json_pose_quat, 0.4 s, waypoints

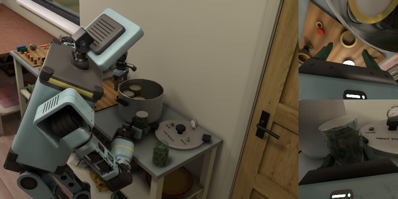R 406 203 42, 61 76 -20, 78 -63 -1, 75. L 304 549 108, 1 1 -100, -58 -81 -1, 92. Base. Camera 171 -1315 1082, 15 86 -49, 99 -13 7
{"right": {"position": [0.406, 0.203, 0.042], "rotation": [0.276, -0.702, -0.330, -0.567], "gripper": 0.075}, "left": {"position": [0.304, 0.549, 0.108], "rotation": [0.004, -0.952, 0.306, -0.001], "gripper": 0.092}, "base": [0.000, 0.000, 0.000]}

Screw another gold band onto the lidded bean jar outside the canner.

{"right": {"rotation": [0.275, -0.703, -0.330, -0.567], "gripper": 0.070}, "left": {"position": [0.302, 0.552, 0.097], "rotation": [0.006, -0.905, 0.426, 0.000]}}
